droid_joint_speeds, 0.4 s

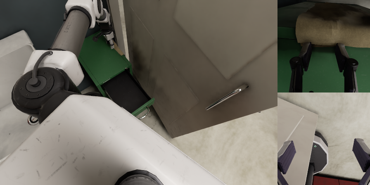R joints 114 0 94 0 -19 0, 563 -248 763, 0 0 -100, 0 -100 0, 96. L joints 86 36 50 1 -33 -53, 539 618 638, 2 6 -100, -28 -96 -6, 43. Torso joints 634. Camera 102 35 1421, 30 23 -92, 60 -80 0

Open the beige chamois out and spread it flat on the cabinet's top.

[0.00, 0.00, 0.00, 0.00, 0.00, 0.00, 0.00, -0.03, 0.00, -0.07, 0.10, -0.07, -0.08, 0.55, 0.000]
